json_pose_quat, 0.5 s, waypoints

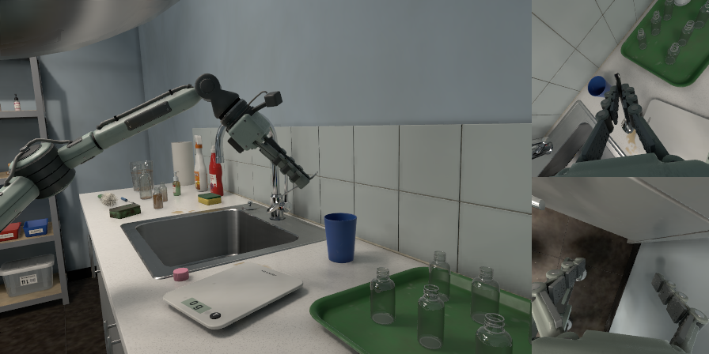R 326 -269 383, 25 -10 -96, 12 -98 13, 116. L 733 245 1121, 61 -30 -73, -61 -77 -19, 7. Camera 327 -370 1236, 47 87 -15, 88 -48 -5
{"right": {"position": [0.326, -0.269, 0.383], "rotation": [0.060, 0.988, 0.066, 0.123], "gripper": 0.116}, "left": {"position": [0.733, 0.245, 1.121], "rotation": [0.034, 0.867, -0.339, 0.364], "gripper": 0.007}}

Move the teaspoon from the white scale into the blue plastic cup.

{"right": {"position": [0.326, -0.269, 0.382]}, "left": {"position": [0.843, 0.275, 1.137], "rotation": [0.048, 0.816, -0.128, 0.561], "gripper": 0.000}}
